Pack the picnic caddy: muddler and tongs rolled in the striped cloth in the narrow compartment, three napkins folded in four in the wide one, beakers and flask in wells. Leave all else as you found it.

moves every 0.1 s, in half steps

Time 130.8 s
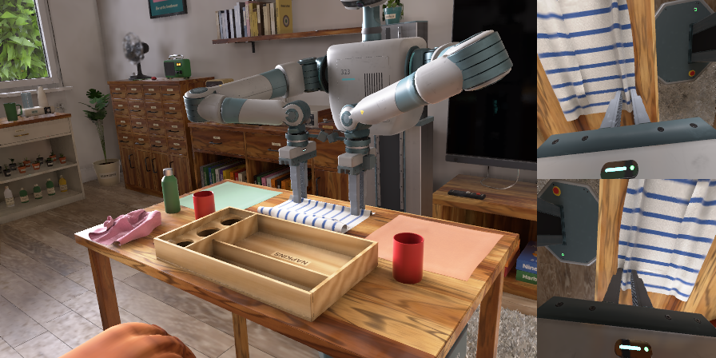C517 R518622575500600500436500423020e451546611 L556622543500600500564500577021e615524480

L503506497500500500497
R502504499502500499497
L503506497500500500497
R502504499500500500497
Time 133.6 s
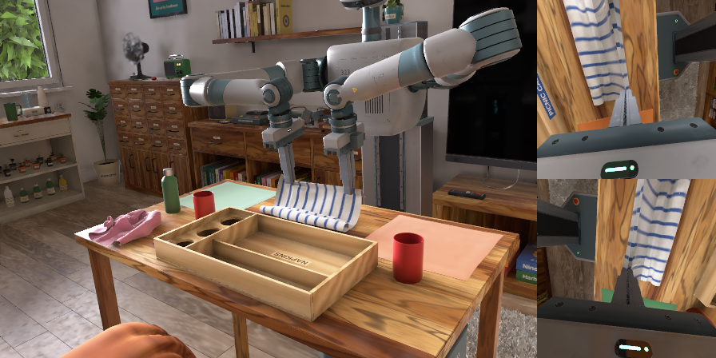C517 R510603566510599512437516424002e449533611 L549603534510599512563484576002e620514480

R471480462514500489500 L471482462514500489500
R471484462514500489500 L473484460514500489500
R471486462514500489500 L473486460514500489500
R471490462514500489500 L473490460514500489500
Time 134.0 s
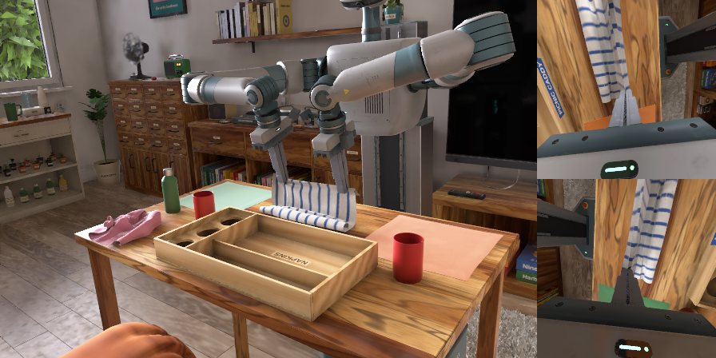C517 R505600560517596520438526426002e450532610 L544600528517596521562474574002e617515480

R471496462515500487500 L473498460515502487500
R471506462515500487500 L473506460515502487500
R472514463518500488500 L474514462517500486500e395514527
R472518463518500488500 L472518463517500486500e392518529
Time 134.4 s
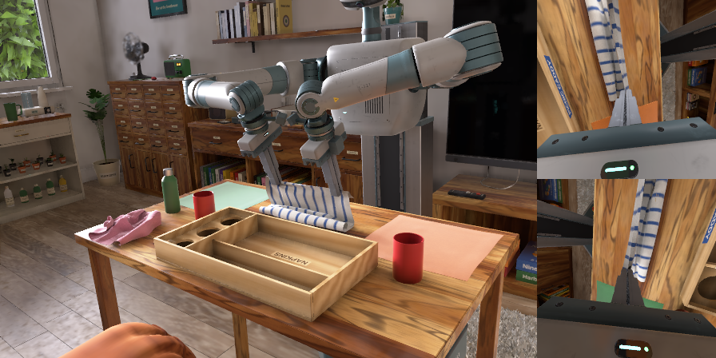C517 R500600554525593529441538429002e453534606 L538600522524593529560462570002e611519481

R472520463518500488500 L474522465516500484500
R474524465515500487500 L474524465514500486500
R475528466515500487500 L476528465515500487500
R477532469515500487500 L479532468515500487500
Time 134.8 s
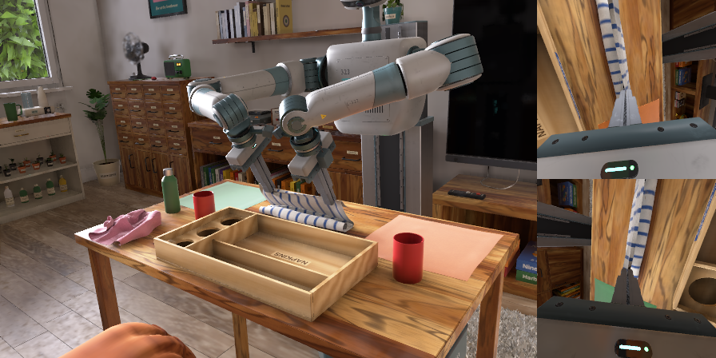C517 R495603548532587537444549433002e457538600 L534603516532587538556451567002e602525483

R480536473517500486500e506524495 L480538473517500486500
R482540476515500487500e508518488 L482540476515500487500
R482540476514500489500e510516490 L484542477514500489500
R486538480512500493500e508520494 L488540482512500490500
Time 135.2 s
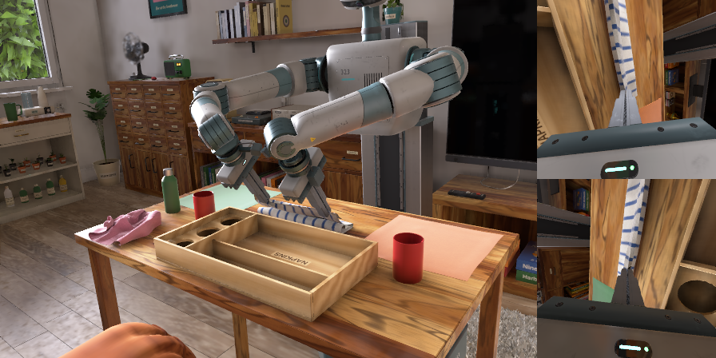C517 R492609544539580545449560438002e463542592 L530609512538580546552440561002e592533487

R489534483511500494500e506516495 L492534484509500492500
R494526489e495510507 L497526490505502493500
R498516494503498497500e487502513 L499516493
R500508497e478498523
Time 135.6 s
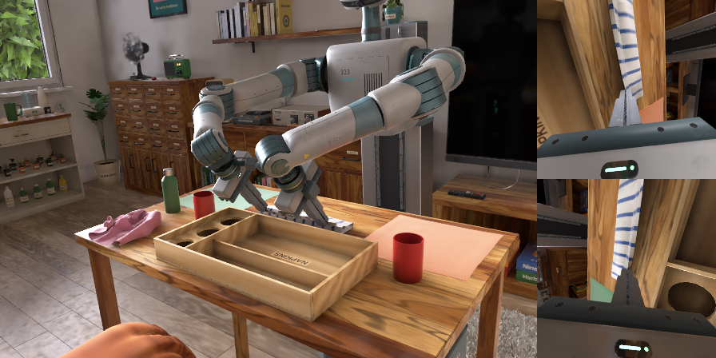C517 R490613542541577549451564441002e467543588 L528613510541577549550436558002e587538490

L502506499500500500500
hold
hold
hold
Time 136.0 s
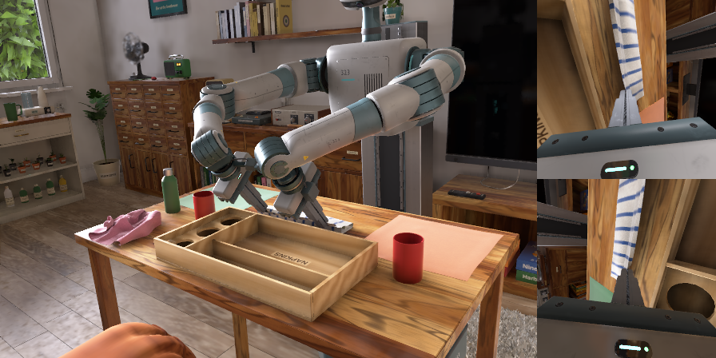C517 R490614542541577549451564441002e468543587 L528614509541577549550436558002e586539490

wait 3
L504500502
L505500503
R502502499
hold
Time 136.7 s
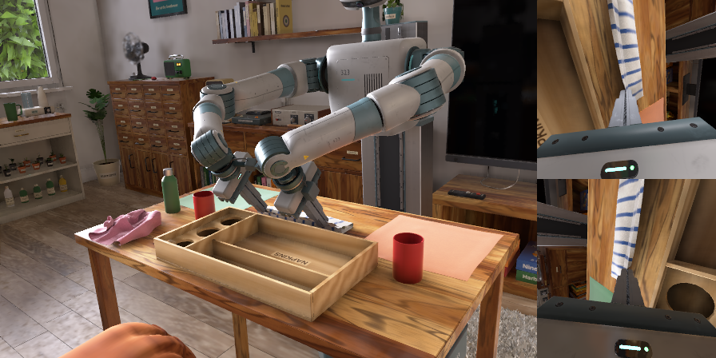C517 R490614542541577549451564441002e468543587 L528614510541577549550436558002e586539490

hold
R502502499500500500523 L503502500500500500523
hold
hold
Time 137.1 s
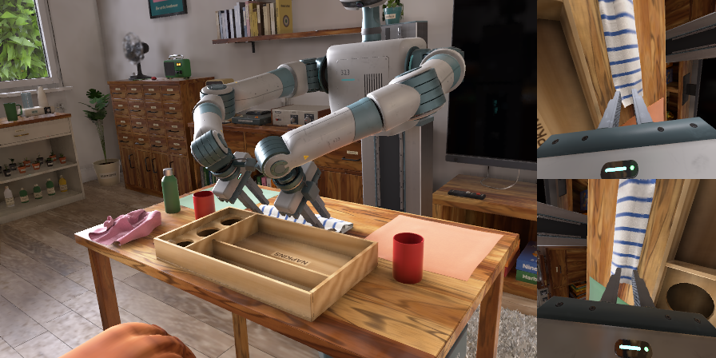C517 R490614542541577549451564441025e468543587 L528614510541577549550436558025e587539490

hold
hold
L503502497
hold
hold
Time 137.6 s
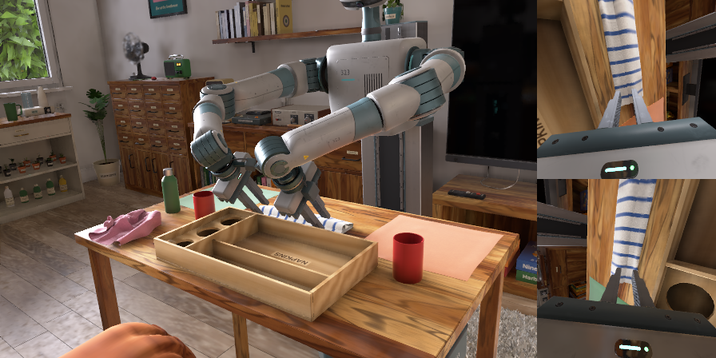C517 R490614542541577549451564441025e468543587 L528614510541577549550436558025e586539490

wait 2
R502500499497500503500 L503502500497500503500
R499500496494500508500 L500502497492500506500
R498500494488502510500 L499500496488500510500
R496500493483500514500 L496500493481500515500
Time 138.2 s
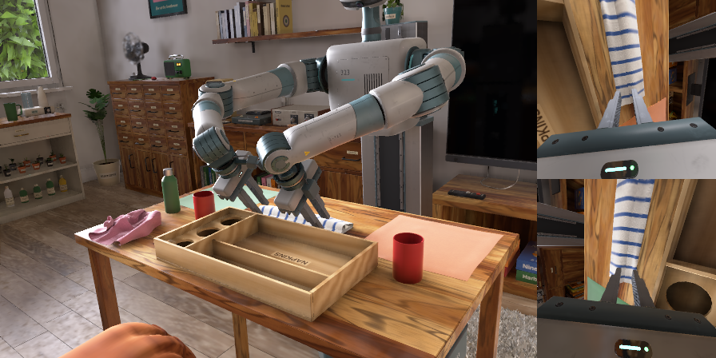C517 R490614541539580546449560438025e466541588 L528613509539580546552440561025e588537489

R495500491478500518500 L497500490480500519500e488458505
R494500489475500520500 L495500488477500522500
R493498488474500522500 L494500489475500523500
R493498488472500523500 L494500489474500522500
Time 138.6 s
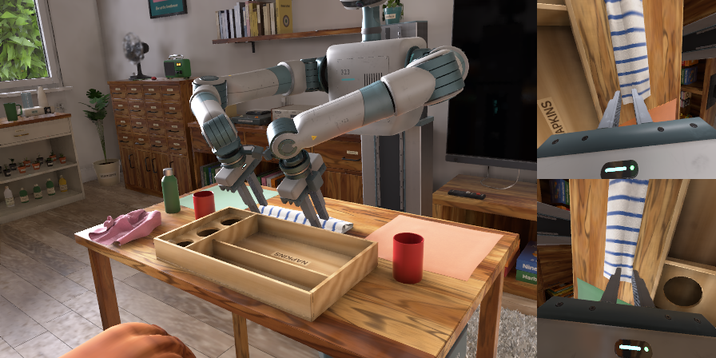C517 R488613540529590534443544431025e461536593 L527613508529590534558455568025e595531486

R494500487474500522500 L493500488472500523500
R494500487474500522500 L493500488472500523500
R493500488474500522500 L494500487474500524500
R493498488474500522500 L493500488475500523500
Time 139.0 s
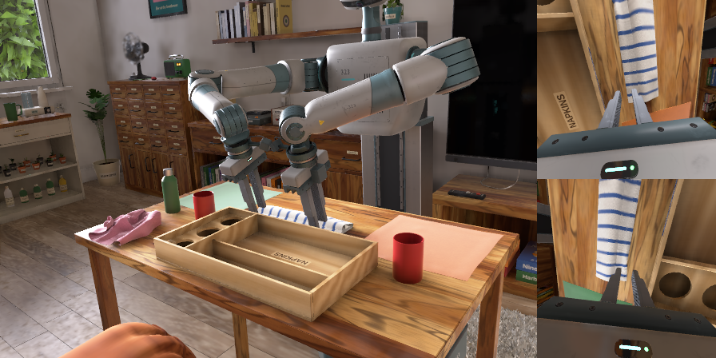C517 R487613538517597520438526426025e458531598 L525613506517597519563475574025e601526483

R493496488474500522500 L493498488475500523500e476460512
R494494489475502520500 L494494489475500520500
R495490491478500518500 L497488490478500518500
R498478494481500515500 L501478494483498514500
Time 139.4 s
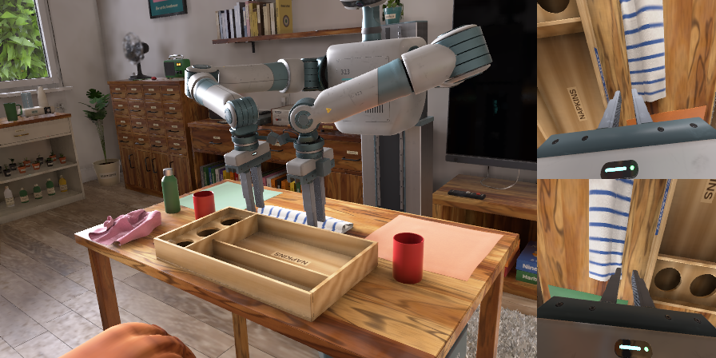C517 R485612537505600506436508423025e455527603 L524612505505600506565492576025e606520482

R500470497486500511500 L503470497487500513500
R504464502491500508500 L506466501492500509500
R505466503 L507468502494500505500
R505474503497500503500 L504474502497500503500
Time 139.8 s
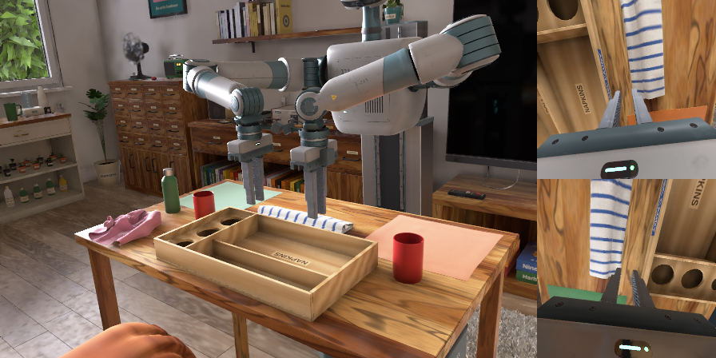C517 R486606537501600501436501423025e454523605 L524606505500600501565499576025e610516482

R504484502 L503484500
hold
hold
hold
hold
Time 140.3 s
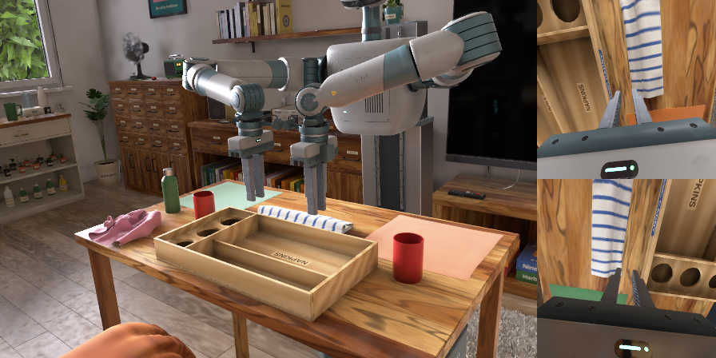C517 R486604537500600500436500423025e453522606 L524604505500600500565500576025e611515482

hold
R501500502500500500515 L503502503500500500540
R498498507 L501502507500500500540
R495492519 L498504520500500500540
R490484535 L494504534500500500517e419482528
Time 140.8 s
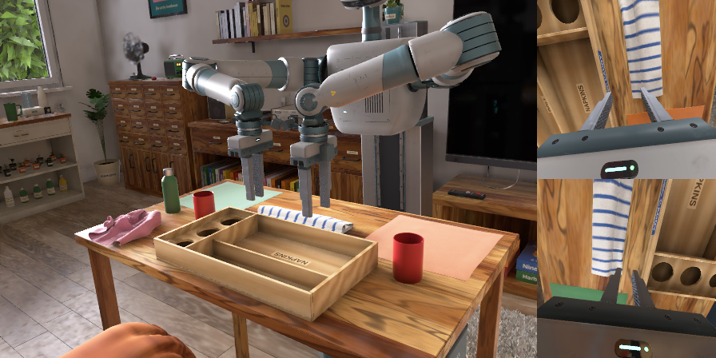C517 R485604538500600500436500423025e453521607 L524604506500600500564500576073e610514482

R485476551 L490506550
R481470565 L487506563
R479466575e447482624 L486508571
R478462577 L487508575
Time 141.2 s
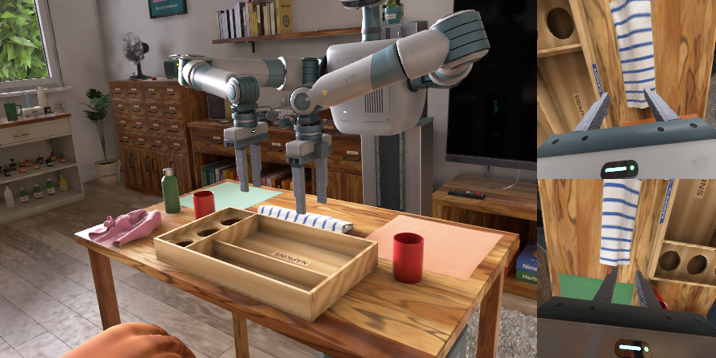C517 R482599548500600500436500423040e448518616 L522605516500600500564500576080e605513484

R477462579 L486510577
R477462579 L486510577
R478462577 L486514571
R480464573 L487520563e396498547
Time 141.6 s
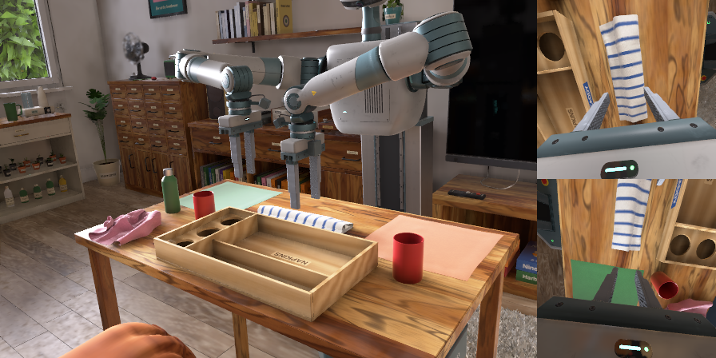C517 R478593561500600499436500423040e444514629 L519606529500600500564500576080e597513486

R484466562 L493526548e406500544
R490472550 L495530532
R494480534 L498526517
R500488518 L501520504
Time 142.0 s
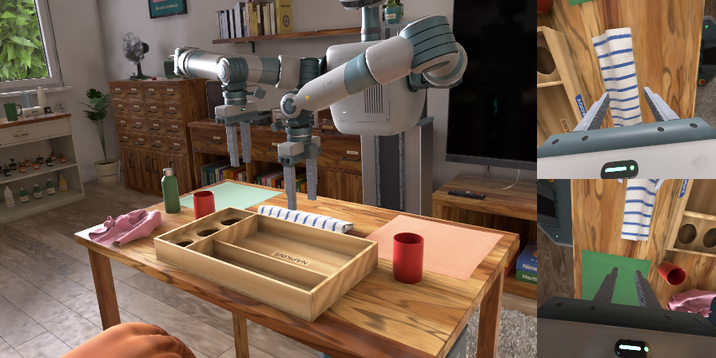C517 R475588571500600499436500423040e442511639 L517610536500600500565499576080e592514488

L502512499
R504498502
R503500500
hold
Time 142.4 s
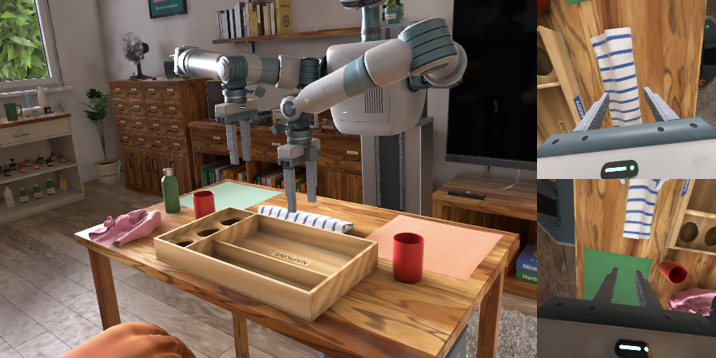C517 R475587572500600500436500423040e441511640 L517612536500600501564499576080e592515488

hold
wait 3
R505502496
L503502495
hold
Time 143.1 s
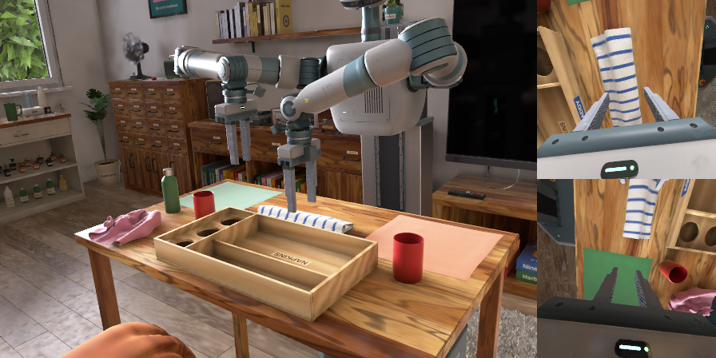C517 R475587572500600500436500423040e441511640 L517612536500600501565499576080e592515488

hold
R503500497
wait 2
L502504499
L502508499
L503514497
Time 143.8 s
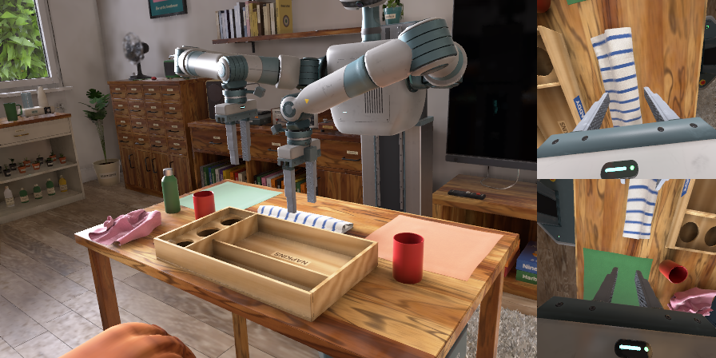C517 R475587572500600500436500423040e441511640 L517612536500600501564499576080e592515488

L503522497
L503530497
L503536497
L503536497
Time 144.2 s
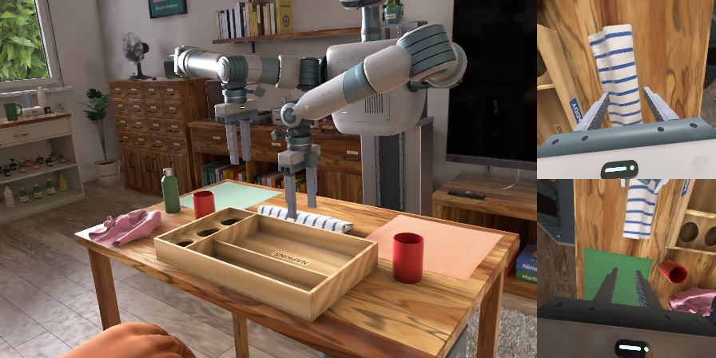C517 R475587572500600500436500423040e441511640 L517617535500600501564499576080e591518488

L503532497
L503522497
L503514497
hold
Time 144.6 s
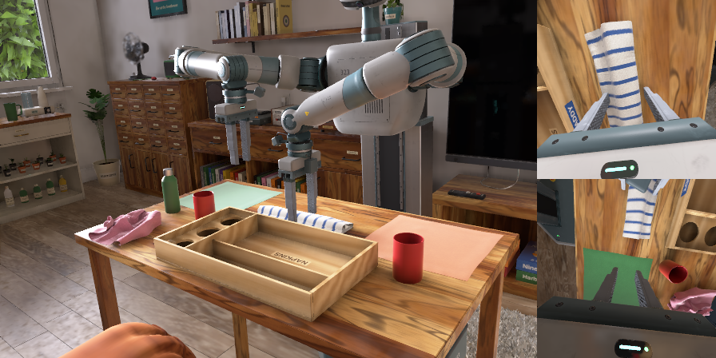C517 R475587572500600500436500423040e441511640 L517620535500600501564499576080e590521488

hold
L502504499
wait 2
L503502497
L503502497500500500493
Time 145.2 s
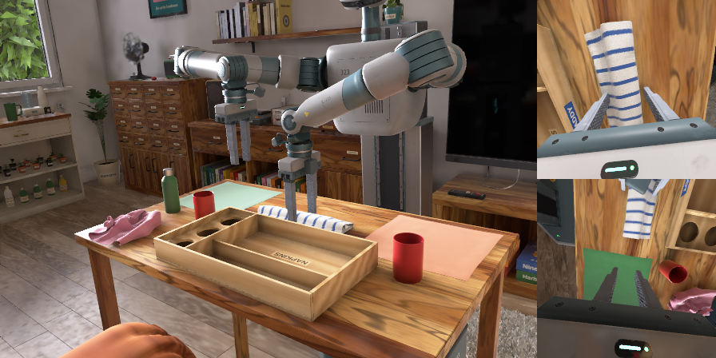C517 R475587572500600500436500423040e441511640 L517620536500600501564499576080e590521488

hold
L503502497500500500493
hold
L503502497498500501493
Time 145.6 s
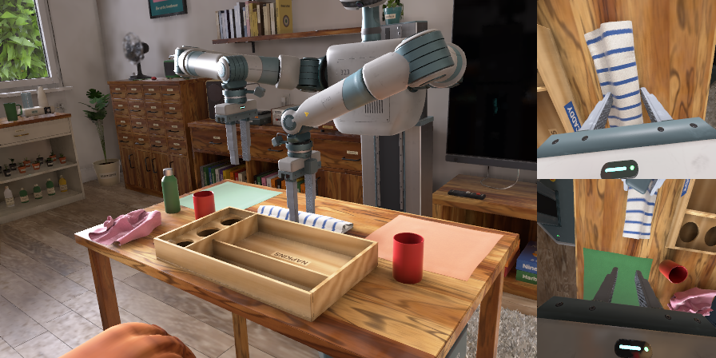C517 R475587572500600500436500423040e441511640 L517620536500600501564499576059e590521488

hold
L503502497500500500493
hold
L503502497500500500493
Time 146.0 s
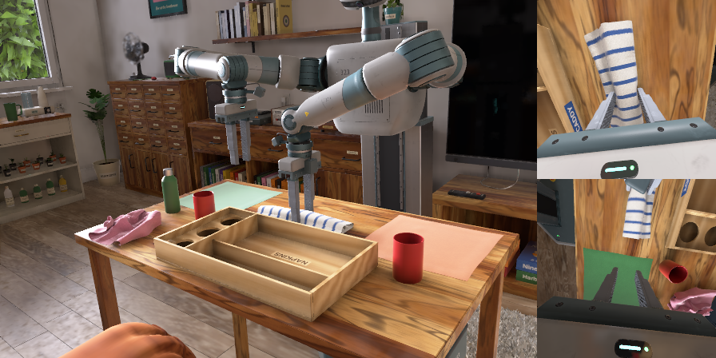C517 R475587572500600500436500423040e441511640 L517620536500600501564499576045e590521488

hold
L503502497500500500493
hold
L503504497500500500493
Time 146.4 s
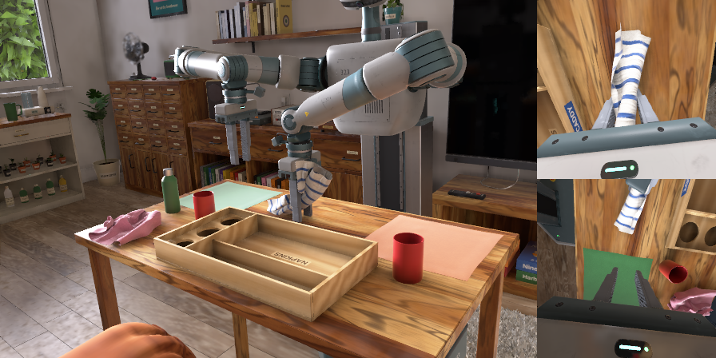C517 R475587572500600500436500423040e441511640 L517620536501600501564499576031e590521488

hold
L503502497498500501493
hold
L502502499500500500493
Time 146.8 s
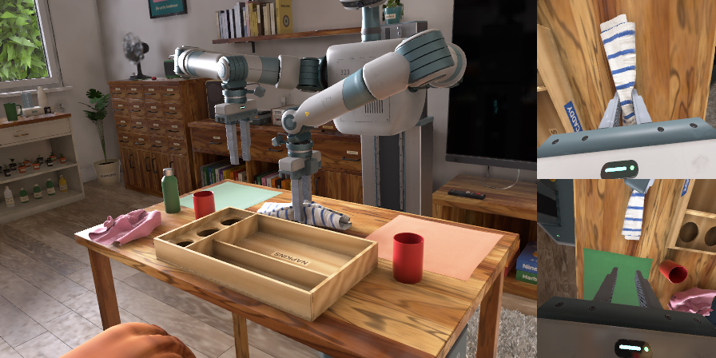C517 R475587572500600500436500423040e441511640 L517620536500600500564500576021e590521488

L502502499500500500500
L502502499500500500493
L503502497
hold
L503502497500500500504
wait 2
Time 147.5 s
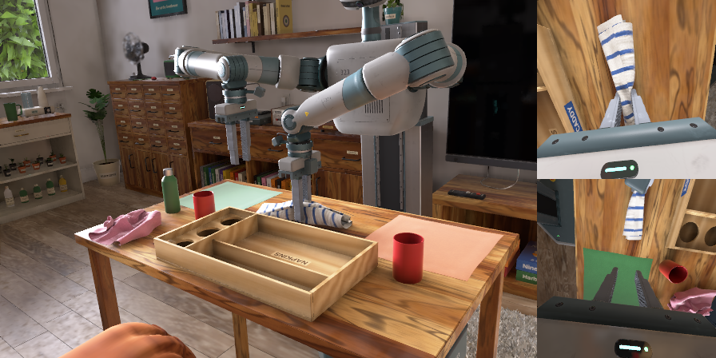C517 R475587572500600500436500423040e441511640 L517620536500600500564499576021e590521488

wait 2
L503500497
L503496497
L503488497
L502478496
L502468496e452468529
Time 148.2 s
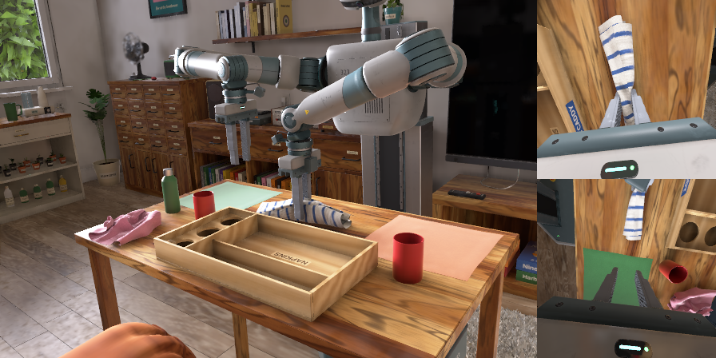C517 R475587572500600500436500423040e441511640 L517618536500600500564499576021e590520488

L503458495
L505452493
R503500497 L505448491
L504448486
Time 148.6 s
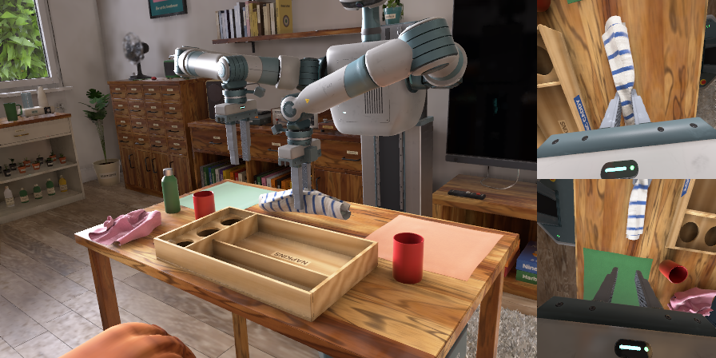C517 R475587572500600500436500423040e441511640 L518611535500600500565500576021e592515488

L504448483
L504450483
L504452483
L504458486
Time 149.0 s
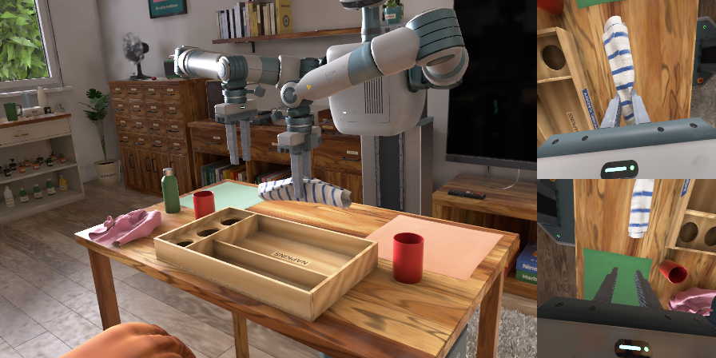C517 R475587572500600500436500423040e442511640 L518602533500600500564500576021e595510488

L504464486e452468529
L504476489
L505486493
hold
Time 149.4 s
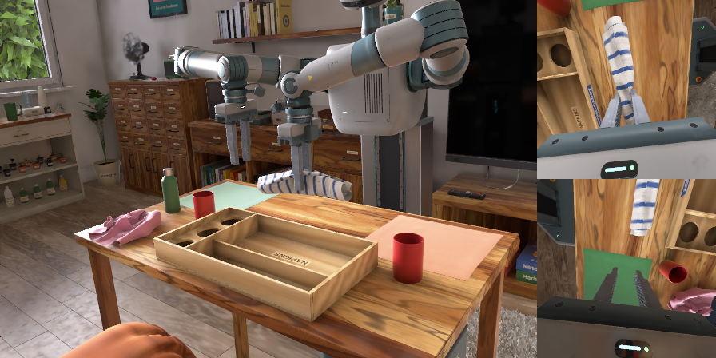C517 R475587572500600500436500423040e441511640 L518597531500600500564499576021e597507488

hold
hold
hold
hold
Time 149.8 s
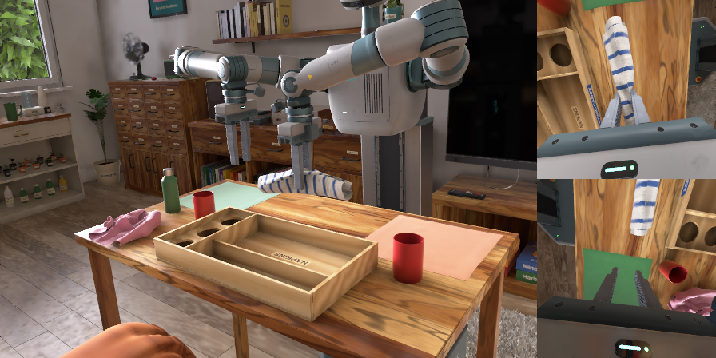C517 R475587572500600500436500423040e441511640 L518597531500600500564499576021e597507488

hold
hold
B501500500
B503500500
